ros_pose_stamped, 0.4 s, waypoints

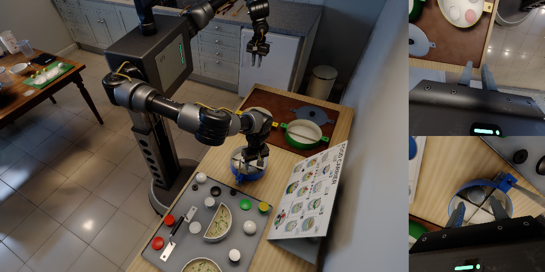R 559 -115 94, 0 0 -100, -75 -66 0, 56. L 403 395 292, 0 0 -100, -99 15 0, 22. Base. Camera 669 -748 1013, -33 58 -75, 91 42 -7
right_pose: {position: {x: 0.5585, y: -0.1153, z: 0.0942}, orientation: {x: -0.910, y: 0.414, z: 0.001, w: 0.002}}
right_gripper: {position: 0.0556}
left_pose: {position: {x: 0.4033, y: 0.3947, z: 0.2925}, orientation: {x: 0.650, y: -0.760, z: 0.000, w: 0.001}}
left_gripper: {position: 0.0217}
base: {forward: 0.0000, left: 0.0000, turn_left: 0.000}

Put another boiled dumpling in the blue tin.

right_pose: {position: {x: 0.5619, y: -0.1467, z: 0.1842}, orientation: {x: -0.908, y: 0.420, z: -0.001, w: 0.000}}
left_pose: {position: {x: 0.4027, y: 0.3951, z: 0.2928}, orientation: {x: 0.647, y: -0.763, z: -0.001, w: -0.001}}
